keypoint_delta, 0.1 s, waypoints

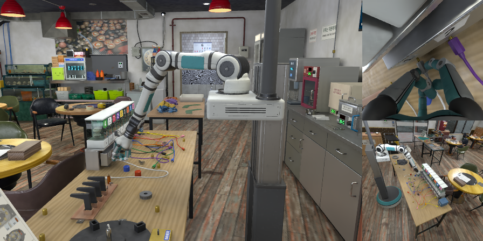R -384 548 1533, -52 85 -10, 86 51 -11, 39, tips 0 28 100, 14 1 144, 16 22 108, -16 22 109, -13 0 143. Base. Camera 1418, 0 21 98, 100 1 0

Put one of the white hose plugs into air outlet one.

R496499501504502498497498499t500500500i486499492m500500500r500500500l514500493 B500500500
